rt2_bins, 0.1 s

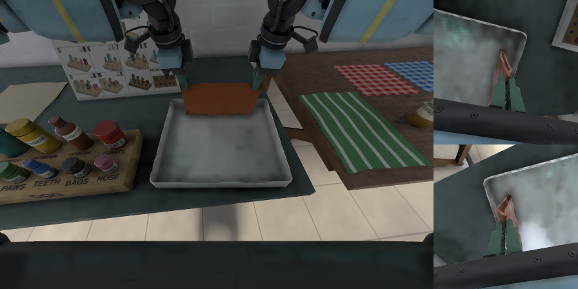R 627 -116 133, 18 9 -98, -98 1 -18, 5. L 627 96 135, 19 -9 -98, 98 1 19, 5. Base. Head 0 54. Camera 220 0 385, 58 0 -81, 0 -100 0

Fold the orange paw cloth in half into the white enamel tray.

0 122 128 125 128 119 129 244 122 129 125 128 119 128 245 128 128 128 128 128
